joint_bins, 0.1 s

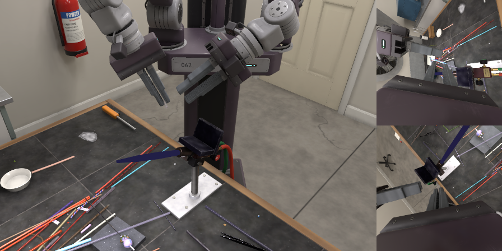R joints 12 39 66 24 83 150, 502 -170 291, -3 42 -90, 23 -88 -42, 4. L joints -13 33 90 69 50 -18, 518 -114 316, 21 -78 -58, -12 57 -81, 22. Torso joints 672. Camera 1161 -111 693, -81 0 -59, 0 100 1

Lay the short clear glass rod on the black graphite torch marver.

128 128 128 128 128 128 0 128 127 129 128 128 127 51 128
